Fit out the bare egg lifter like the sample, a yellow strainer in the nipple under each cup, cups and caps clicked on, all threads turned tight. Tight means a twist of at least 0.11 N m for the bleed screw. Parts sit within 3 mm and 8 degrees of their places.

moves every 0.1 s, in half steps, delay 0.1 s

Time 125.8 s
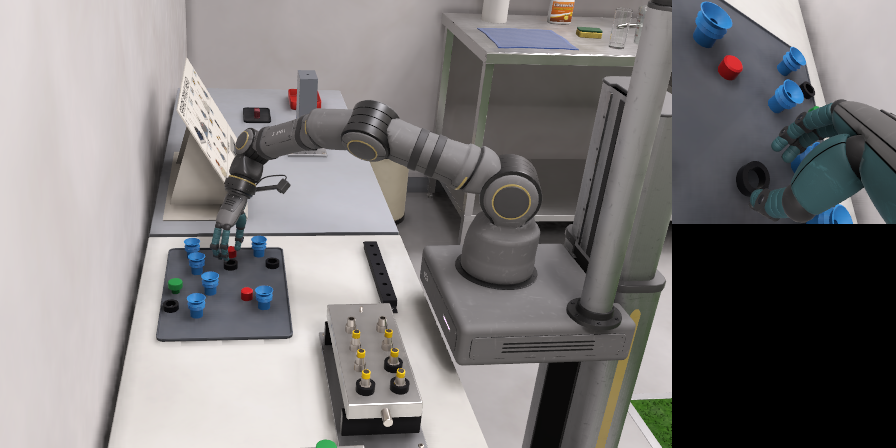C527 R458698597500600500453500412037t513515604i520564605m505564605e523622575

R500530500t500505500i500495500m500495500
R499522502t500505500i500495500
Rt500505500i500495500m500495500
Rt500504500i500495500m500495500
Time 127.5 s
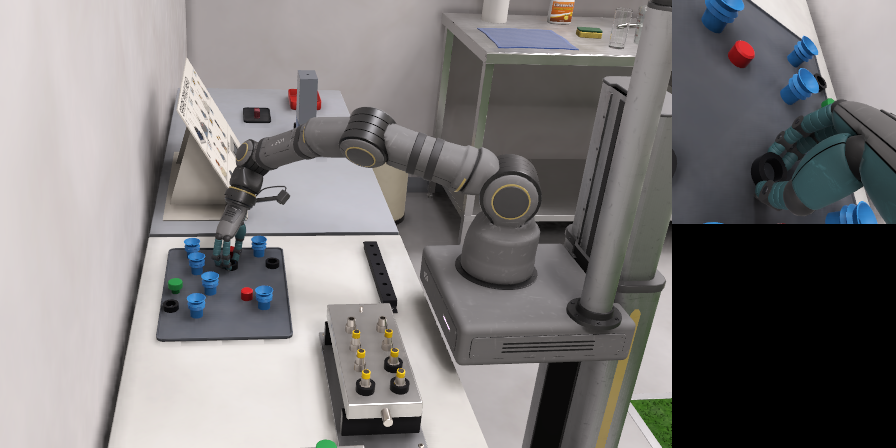C527 R459703597500600500453500412021t513522604i520556606m505555605e522625575

hold
R504476495500496500500t502516495i499491497
R509450486500492500500
R522422463500482500500t502517495m500493497
R538408441500472500500i498490497
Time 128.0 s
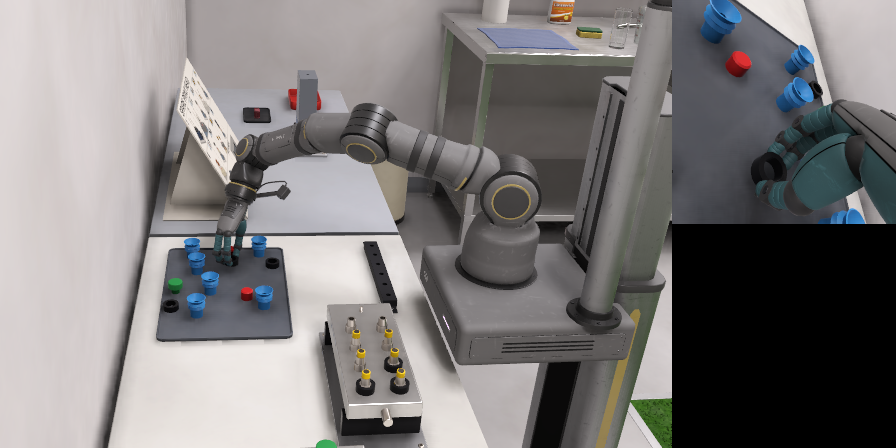C527 R459699596500600500455499411020t513523604i521556605m505555605e523623575

R550408417500464500500t502518494
R559416401501462498500
R566430391501460498500
R571440384501460498500
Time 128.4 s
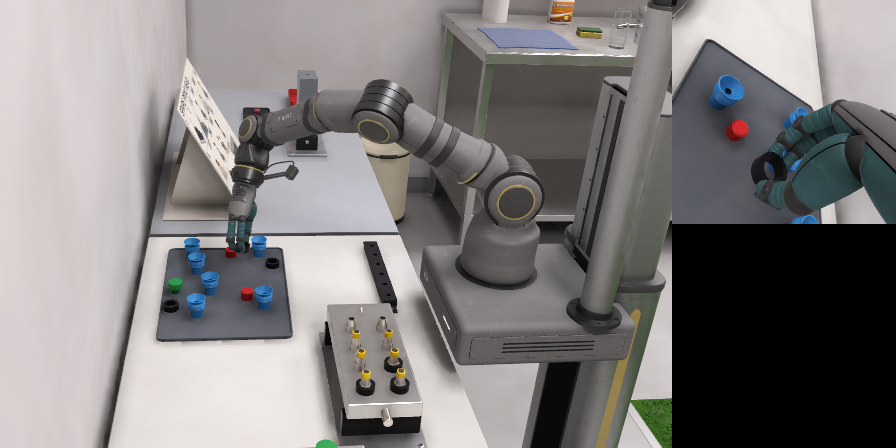C527 R467685583499600500473500404020t513523604i520556605m505555605e527610565

R574450381501460498500
R574458379501460498500
R574464379499460497500
R575470377498460499500
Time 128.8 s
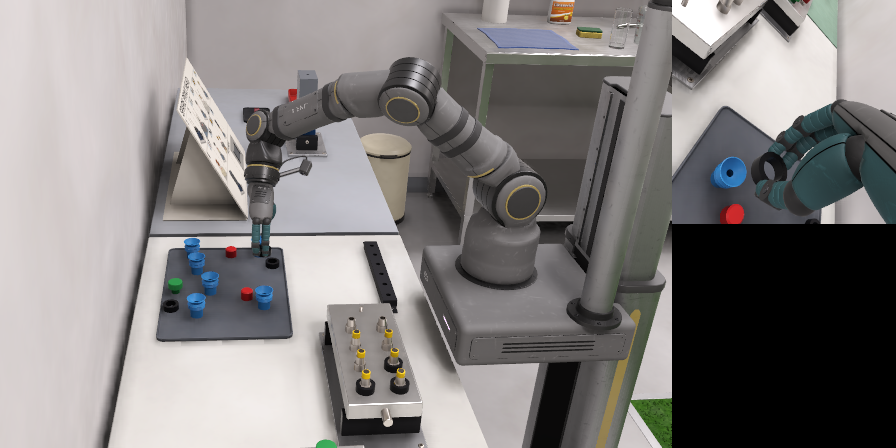C527 R479677563499600501494501400020t513523604i520556605m505555605e536597554

R573476376498460499500
R576480375498460499500
R576484375501460498500e561468467
R576486375501460498500
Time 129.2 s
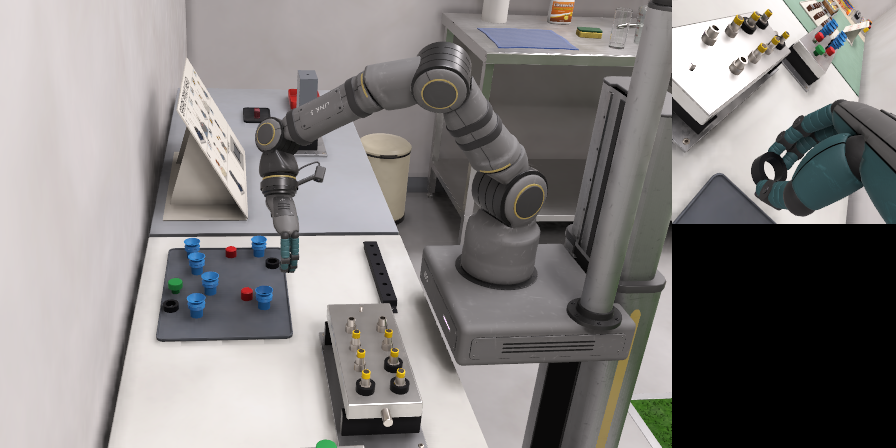C527 R491673543499600500517500401020t513523604i520556605m505555605e547589548

R576490375501460498500
R575494377498460499500
R575498377498460499500
R573502376498460499500
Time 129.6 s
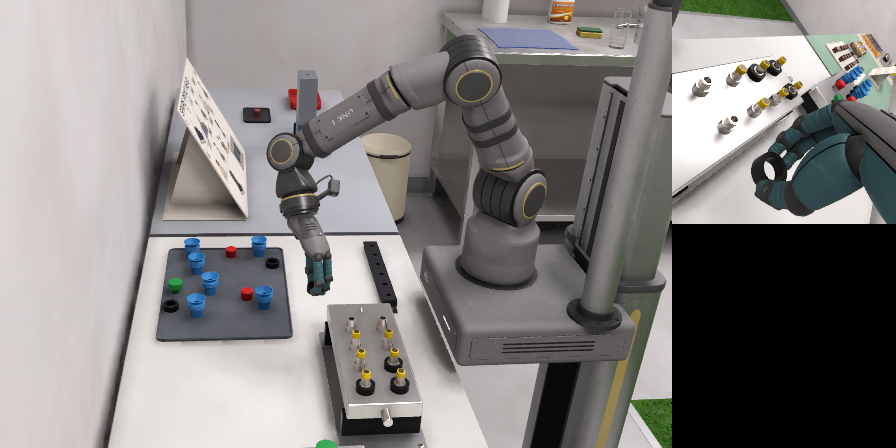C527 R503671522500600500539500408020t513523604i520556605m505555605e556584543

R573506376500460500500
R572512380501462498500
R563516396500468500500
R549518419498478499500
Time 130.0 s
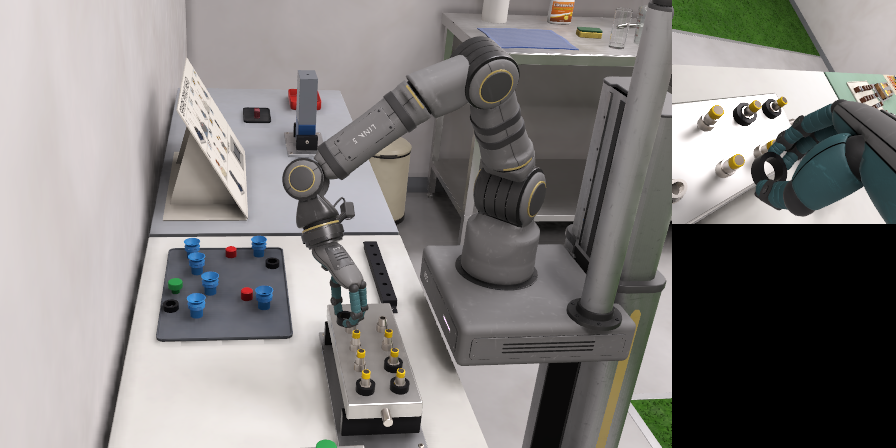C527 R515672502500600501558501419020t513523604i520556605m505555605e561584539

R530514451498486499500
R516508478
hold
hold
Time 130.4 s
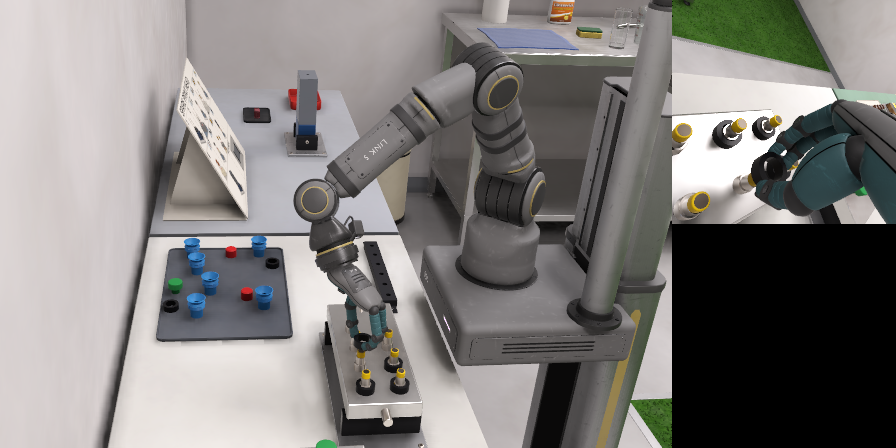C527 R521675494500600500565500424020t513523604i520556605m505555605e562585536

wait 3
Rt501517494
R497498503
hold
hold
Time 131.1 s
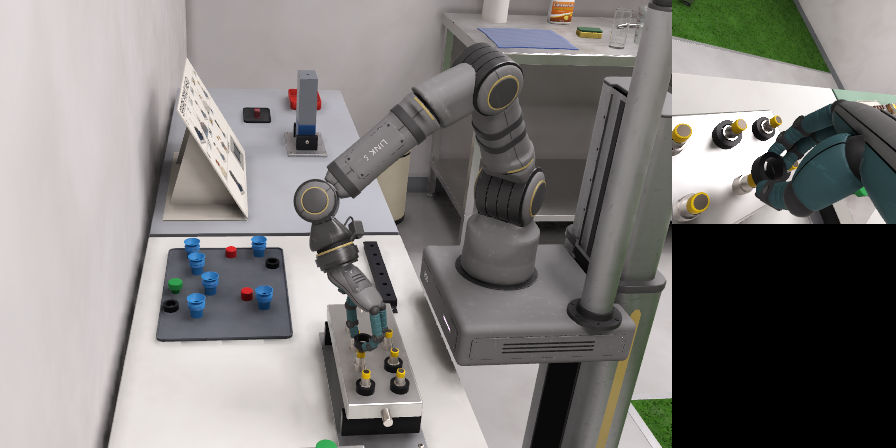C527 R520675494500600500565500424020t513523604i520556605m505555605e562585535

hold
R499524502
R498546499
R498552499
R498538499
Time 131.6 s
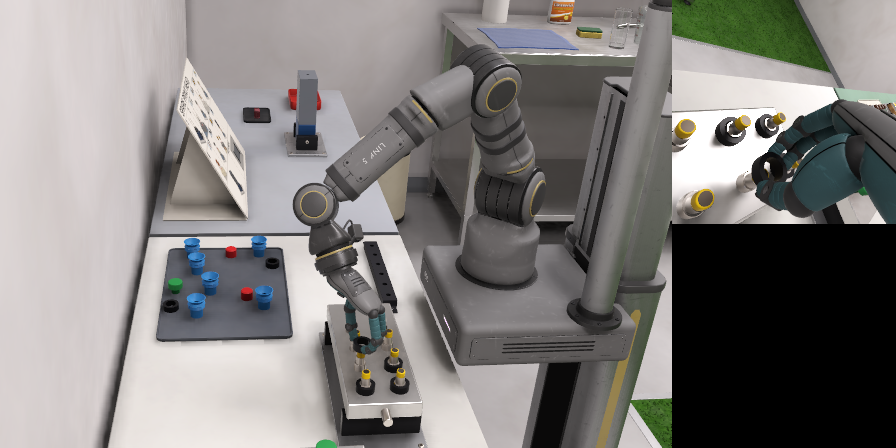C527 R520678494500600500565500424020t512523604i520556605m505555605e561586534

R499524502
R499518502
hold
R499508502
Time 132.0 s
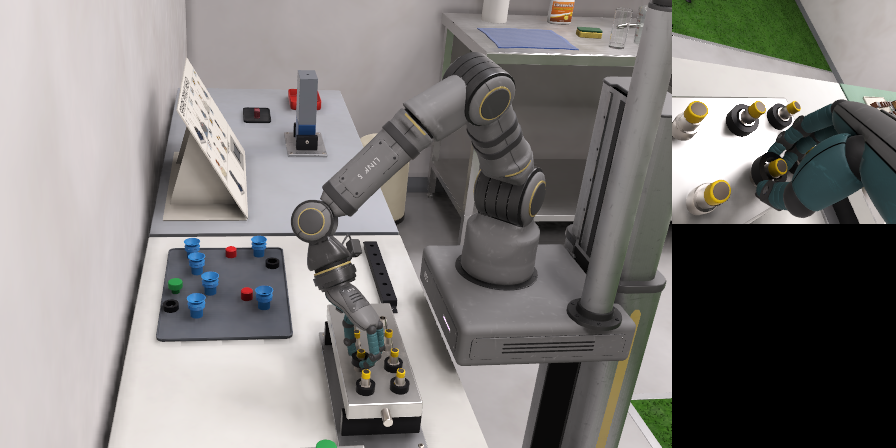C527 R520683493500600500565500424020t512523604i520556605m505555605e558588532

R499502502
hold
hold
R499504502t501513497i499492498m500495498
R499510502t500504499i500497499m500498499
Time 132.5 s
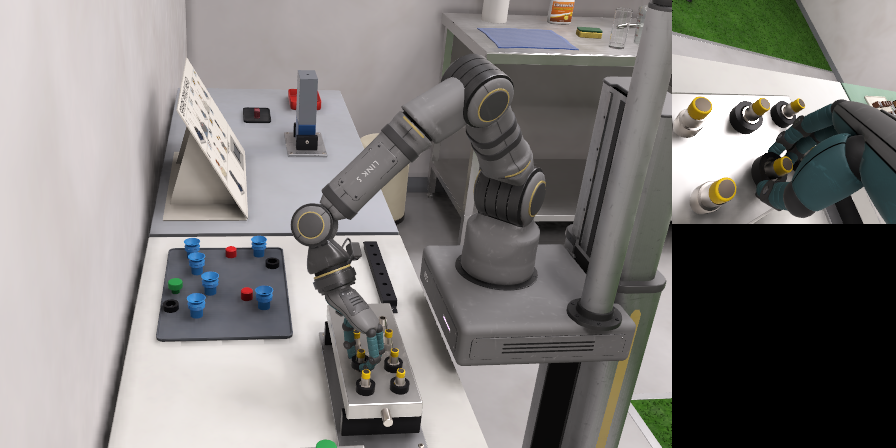C527 R520684493500600500565500424020t512523604i520556605m505555605e558588532

Rt500499500i500501500m500501500
Rt500499500i500502500m500501500
R499496502t500499500i500502500m500502500
R499488502t500498500i500502500m500502500
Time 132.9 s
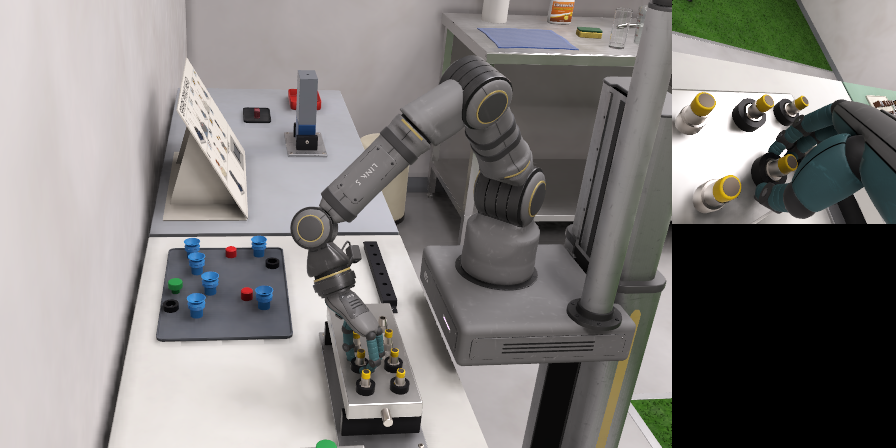C527 R520686493500600500565500424024t512521604i520558605m505556605e558589531

R499468502500504500500t500495500i500505500m500506500
R498446508500508500500t501497500i500503500m500503500
R487434536500520500500t501496500i500504500m500505500
R474434569500528500500
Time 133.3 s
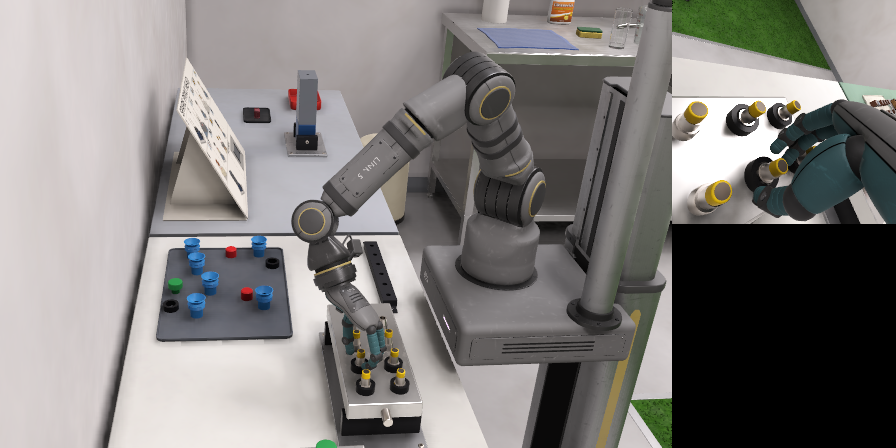C527 R520682494500600500564500423031t512517604i520562605m505561605e559587533

R461448603500536500500
R452464623500538500500
R449478633500540500500
R449488635500540500500
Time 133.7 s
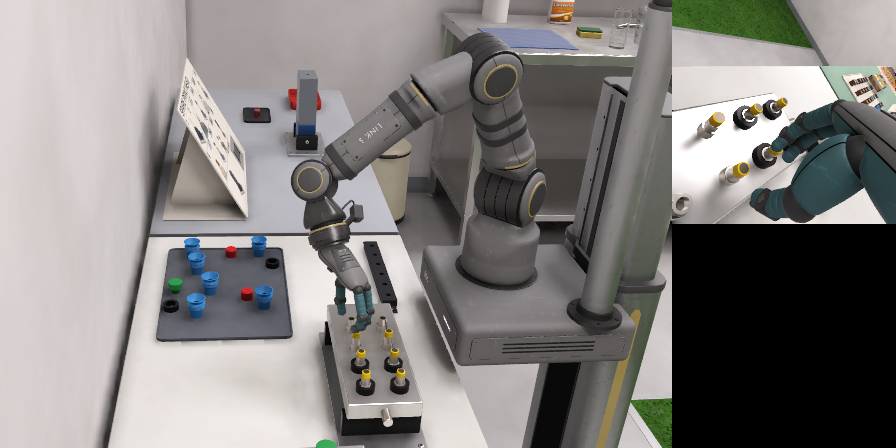C527 R515672507500600500549500413036t513515604i520564605m505564605e563582542

R450494637501538498500
R448498637501538498500e476504517
R448504637500538500500e467510512
R448506637502540501500
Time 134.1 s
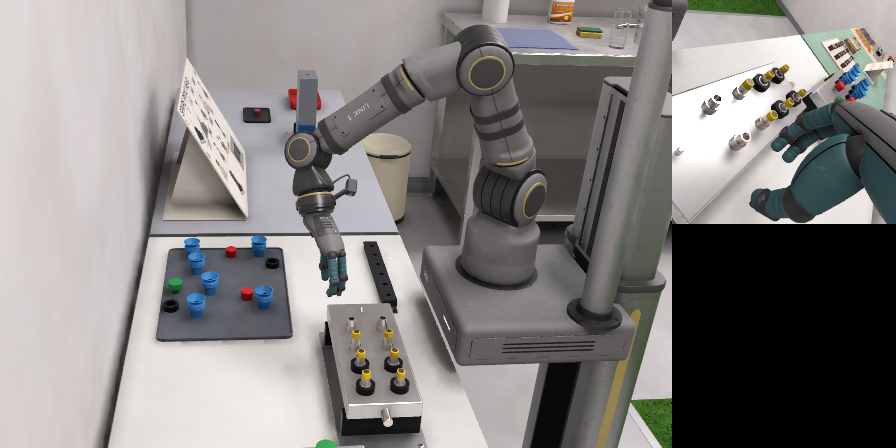C527 R507671529500600500528500404036t513515604i520564605m505564605e561581548

R449510635502540501500
R451514635502540501500
R449518635500538500500
R449524635500538500500
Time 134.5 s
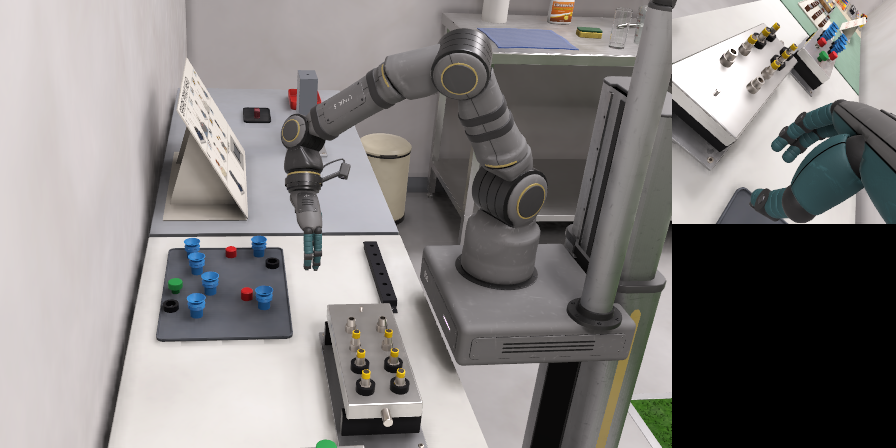C527 R498672551500600500506500400036t513515604i520564605m505564605e553584550

R449528633500538500500
R452534632500540500500
R452542630502540501500
R454552626502540501500
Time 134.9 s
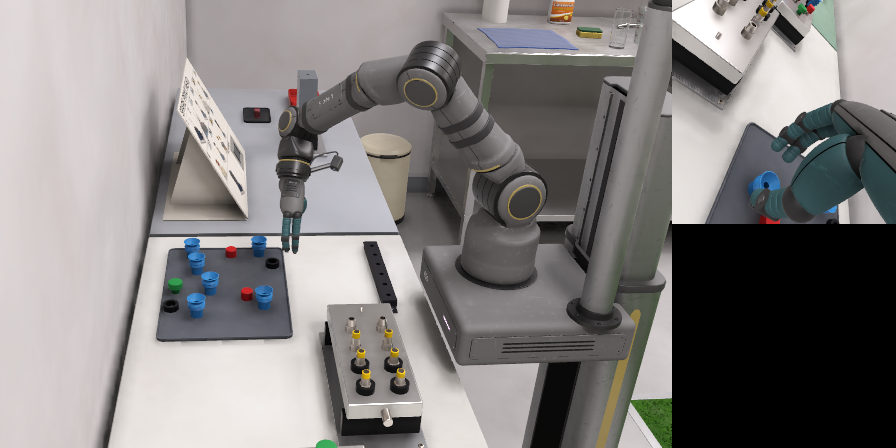C527 R490677573500600499484499401036t513515604i520564605m505564605e542591555

R455564620502540501500
R459574609502538501500
R467578584499532502500
R477572560501524503500
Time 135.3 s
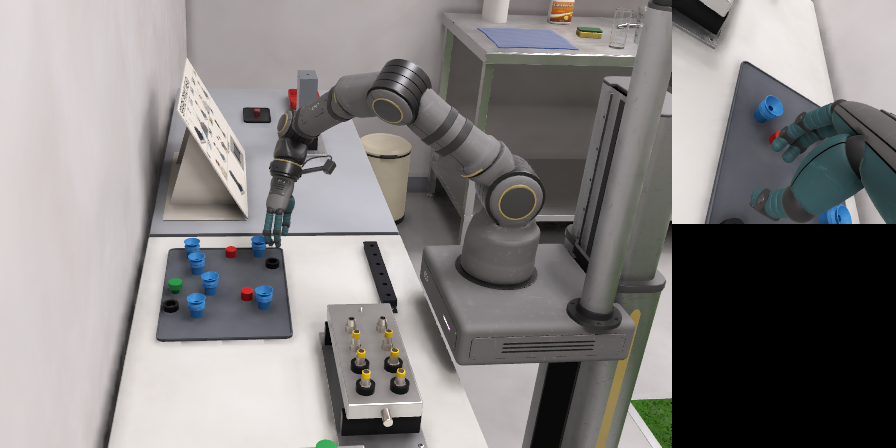C527 R483686593501600500463500407036t513515604i520564605m505564605e532602565

R488548532
R493524515502508501500
hold
R500502500
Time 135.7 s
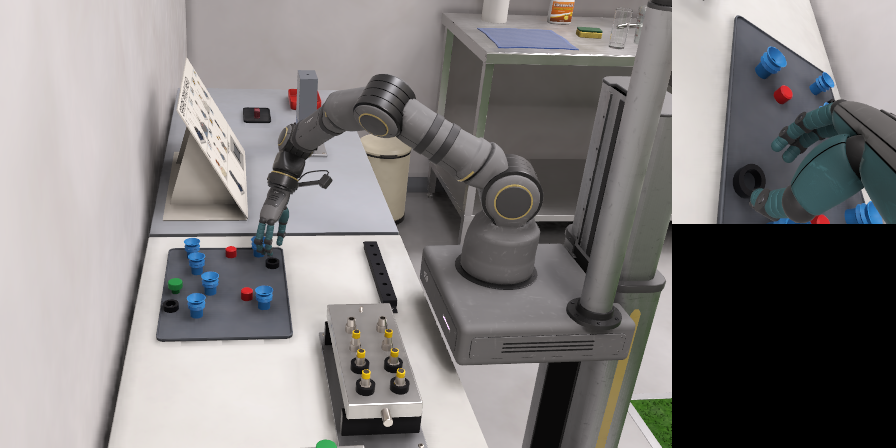C527 R480696601500600500453500412036t513515604i520564605m505564605e528609571

R501500498
hold
R500506500
R500520500
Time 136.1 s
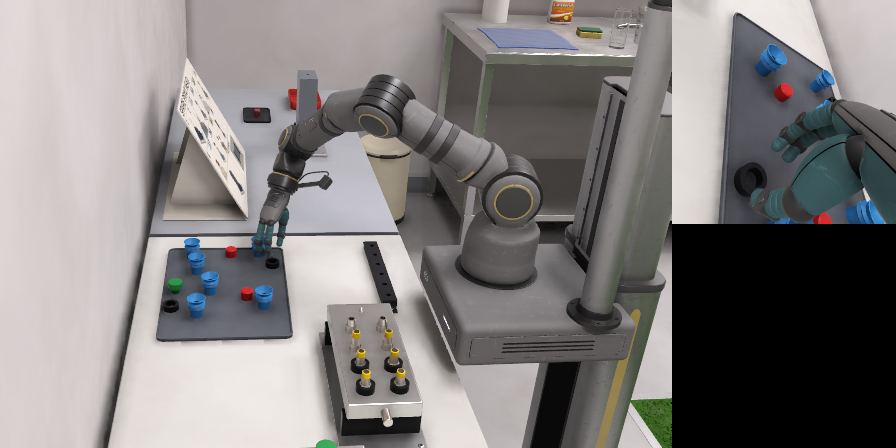C527 R480696601500600500452500412036t513515604i520564605m505564605e528609570

R500532500
R501536498
R501534498t500505500i500495500m500496500
R500526500
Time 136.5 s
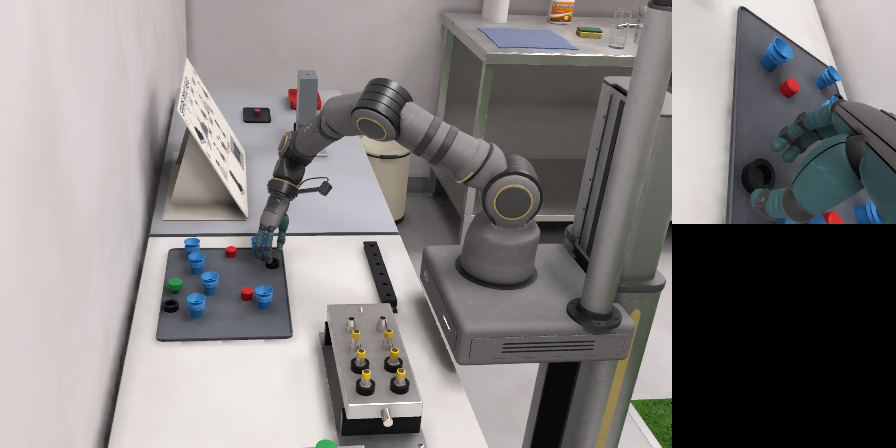C527 R480700601500600500452500412036t513515604i520564605m505564605e527611571

R500516500i500495500m500496500
Rt500504500i500495500m500496500
R500502500i500495500m500496500
Rt500503500i500495500m500496500
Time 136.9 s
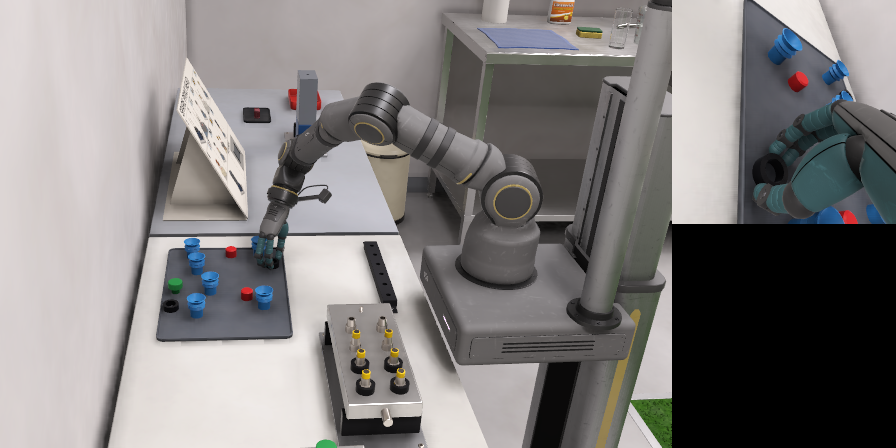C527 R480703601500600500452500412026t513520604i520558605m505559605e526613572

Rt500498500i499500500m500496500
Rt500503500i499498500m500499500
Rt501511498i499495499m500497499
Rt501518495i499491497m500495497
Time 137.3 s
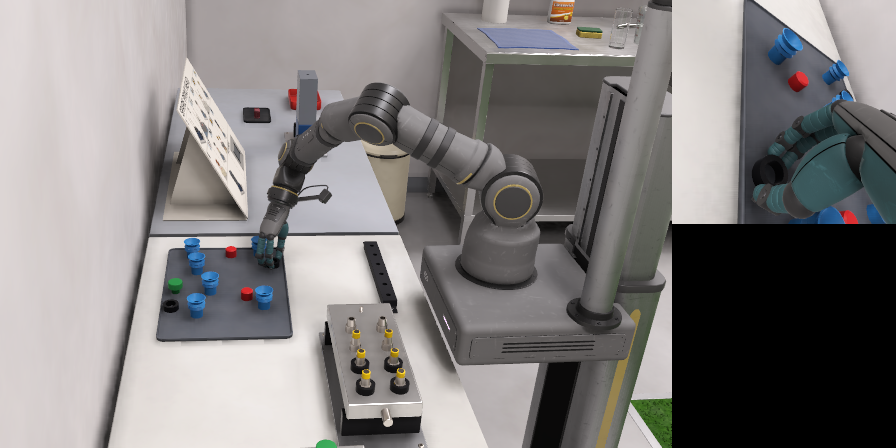C527 R480703601500600500452500412024t513519604i520556606m505556605e526613572

Rt501513497i499493498m500496498
Rt501514497i499492498m500494498
Ri499492498m500493498
R501500498t501513497
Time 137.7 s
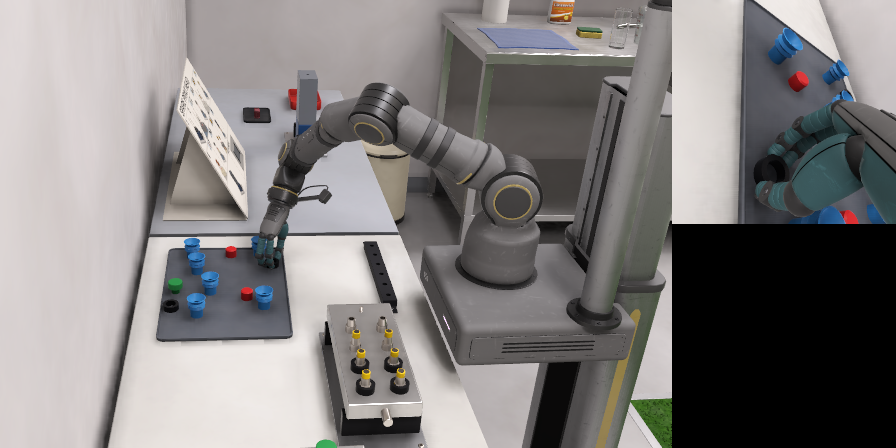C527 R480704601500600500452500412021t513522604i520555605m505557605e526613572

hold
hold
hold
R502478494500496500500
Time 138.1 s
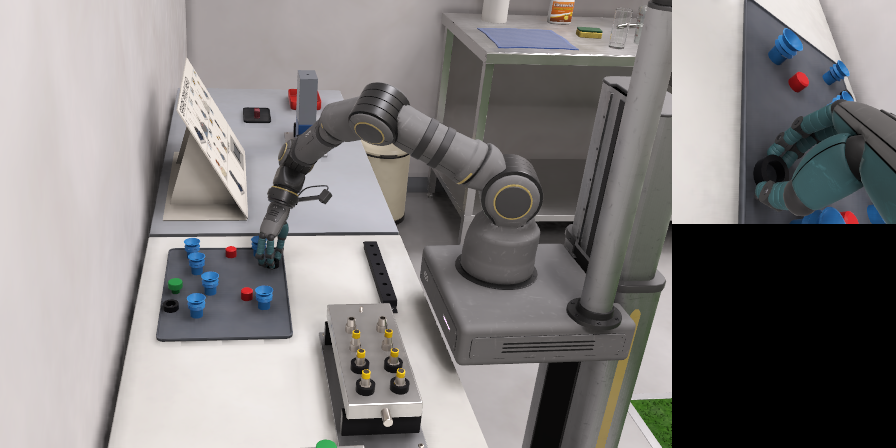C527 R480703600500600500452500412021t512522604i520555605m505556605e526613572

R506452487500490500500
R519422466500478500500
R533404443500468500500
R546404420500460500500t502514496
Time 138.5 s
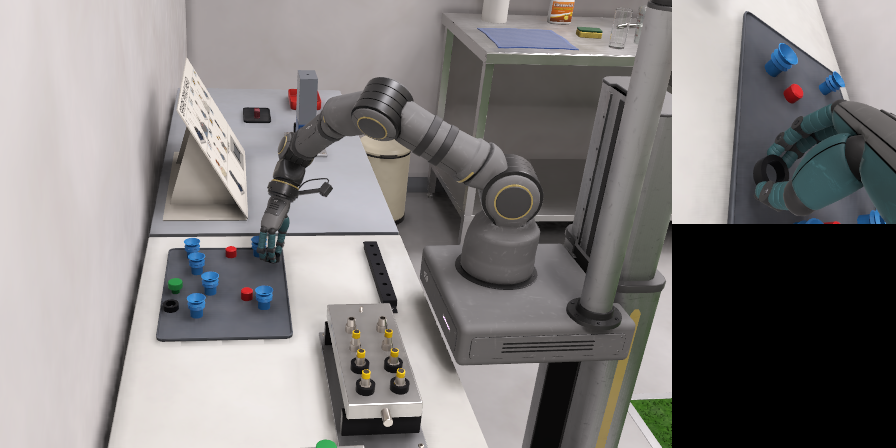C527 R481698599500600500457500410021t512522604i520555605m505556605e528609570

R554412404498458499500t502516495i499491497m500492497
R559426393498456499500t503518494i499490497e562430436
R564438386499456497500t503519494m499491497
R567450381499456497500
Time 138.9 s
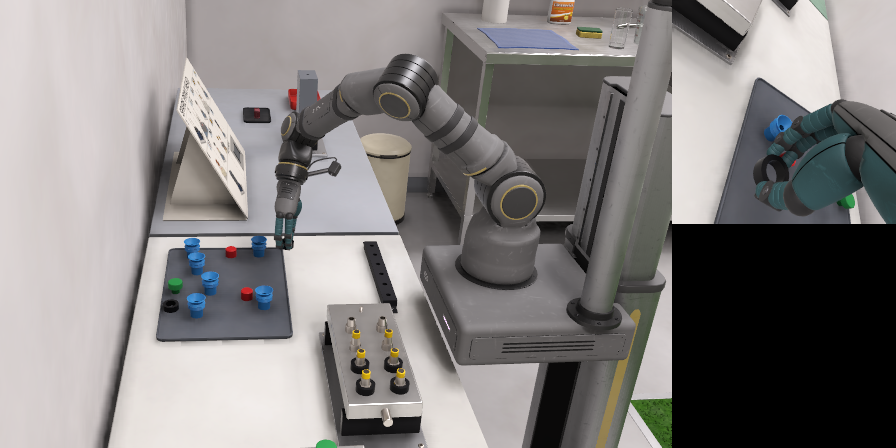C527 R489683584499600500478500403020t512522604i521554605m506556605e536596560

R570458380501456498500i498490497
R570464378500456500500
R571470376498454499500
R572476374499454497500
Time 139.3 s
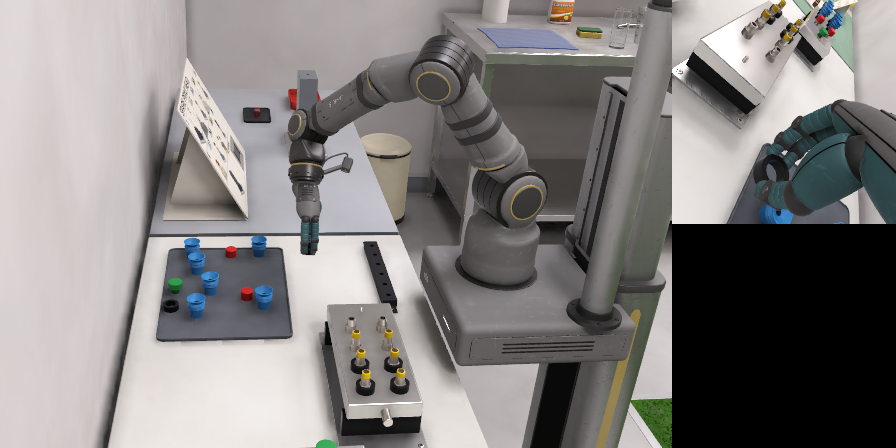C527 R500675565499600501502501400020t513522604i521554605m505556605e550586553

R571482376499456497500
R571486376501456498500
R571490376498456499500
R570494373498456499500t502516496i498492498m500493498
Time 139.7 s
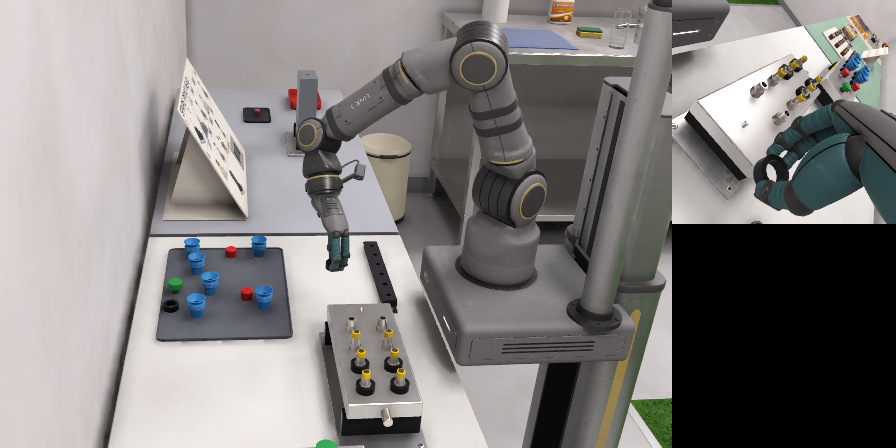C527 R511672544500600500527500404020t513522604i521554605m505556605e563580552

R570500373498456499500t502518494i498491497m500492497
R571506376500458500500t502519494i498490497
R570510380500458500500t502517495i498491497
R560516397498466499500t502515496i499492498m500493498
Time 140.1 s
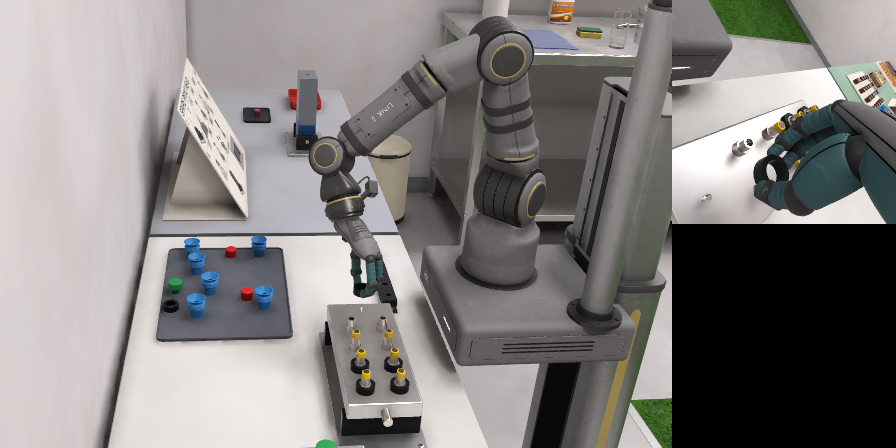C527 R523672523500600500550500413020t513522604i520555605m505556605e569578552

R547520418499474497500t502517495i499491497m500492497
R528516452t502515496i499491498m500493498
R514508477498492499500t501513496i499492498m500494498
hold
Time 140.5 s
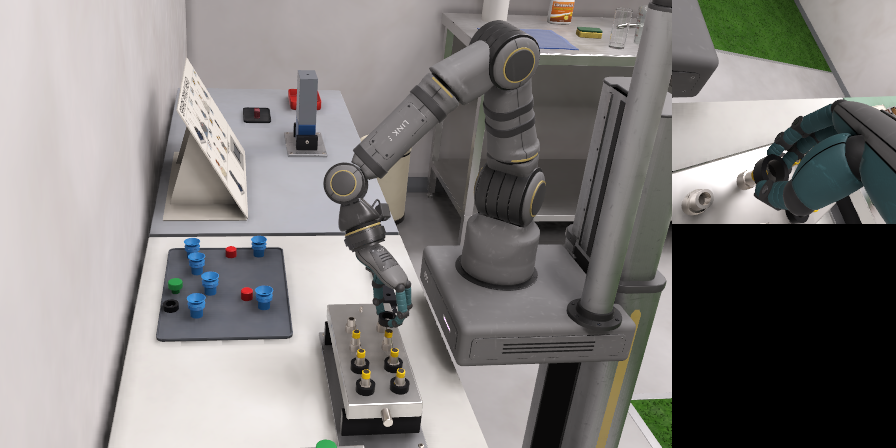C527 R532675508500600500564500423020t513522604i521555605m505556605e570579547

hold
hold
hold
hold
hold
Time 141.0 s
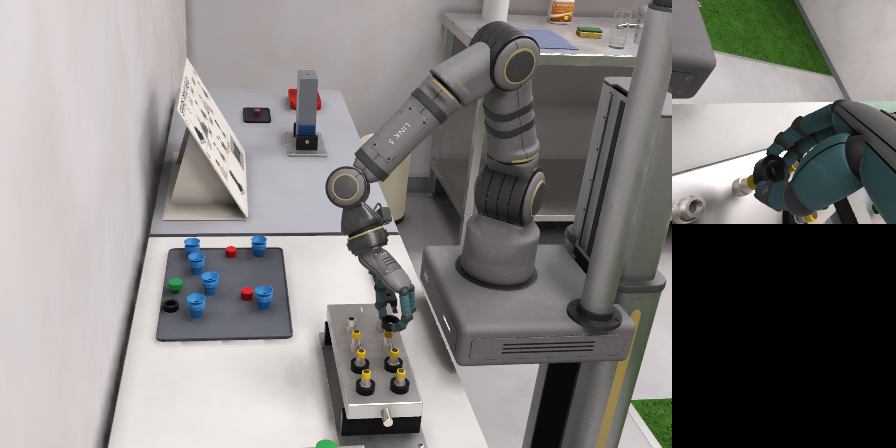C527 R532675508500600500565500424021t513522604i521555606m505556605e570579547

R497498503
hold
hold
R497500501
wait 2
R499524502
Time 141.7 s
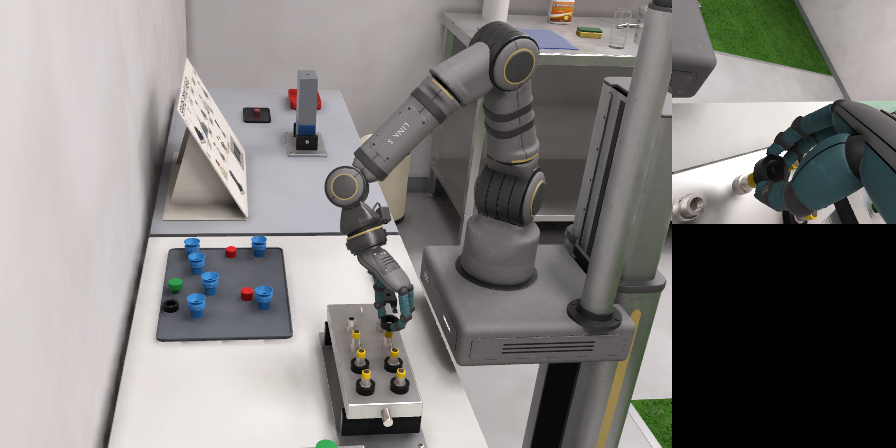C527 R532675508500600500565500424021t513522604i521555606m505556605e569579547

R499546502
R499550502
R499538502
R499524502
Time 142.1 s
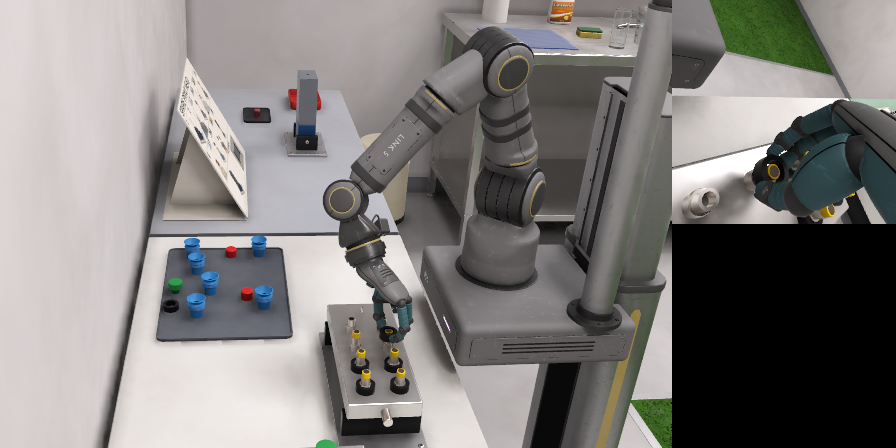C527 R532681508500600500565500424021t513522604i521555606m505556605e567580544

R499520502
hold
hold
hold
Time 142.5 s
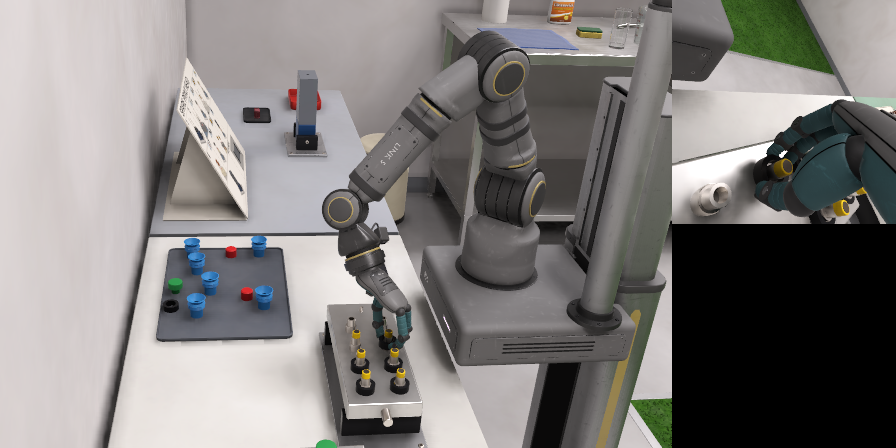C527 R532684508500600500565500424021t513522604i521555606m505556605e565582541

hold
R499506502t501507499i499496499m500497499
R499512502t499500500i500499500m500499500
Rt500499500i500501500m500501500
R500504500t500499500i500502500m500502500
R500496500t500499500i500503500m500503500
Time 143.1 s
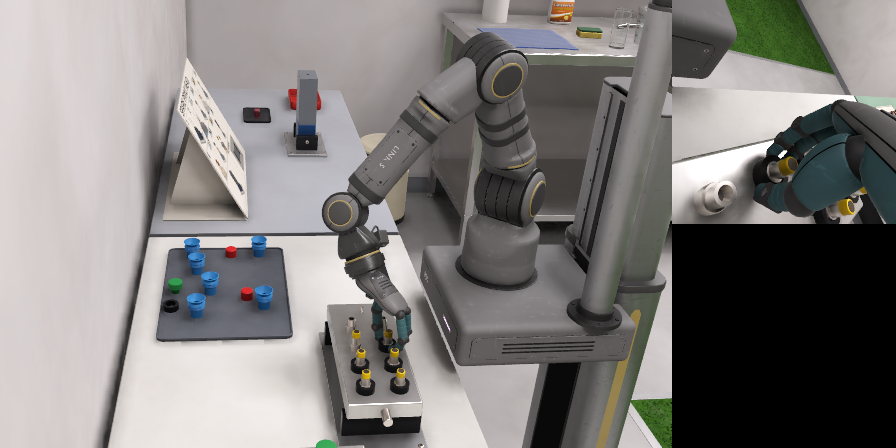C527 R532686508500600500565500424023t512520605i521555606m505557605e564582541

R500488500t500498500i500503500m500503500
R499470502500504500500t500494500i500508500m500506500
R494450506500508500500t500498500i499503500m500501500
R475438526500520500500i499502500m500501500
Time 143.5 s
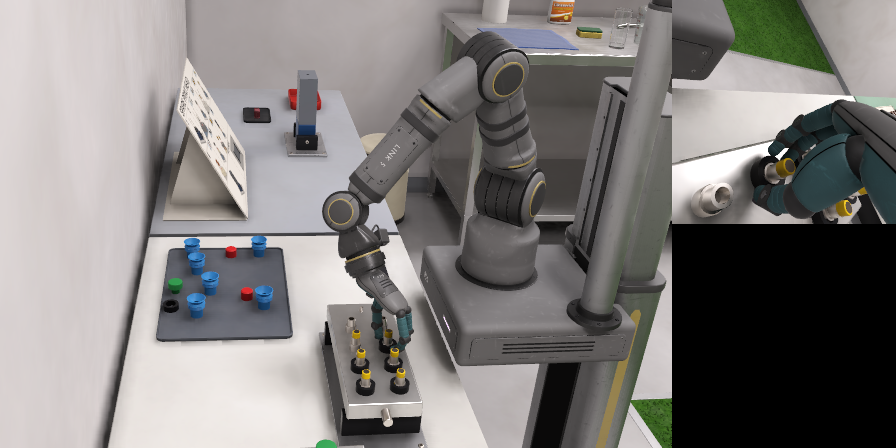C527 R532684508500600500565500424030t512518605i521559606m505561605e565581541

R451438549500530500500m500499500
R424452572500538500500
R411470587501542498500
R403486595501542498500e466510493
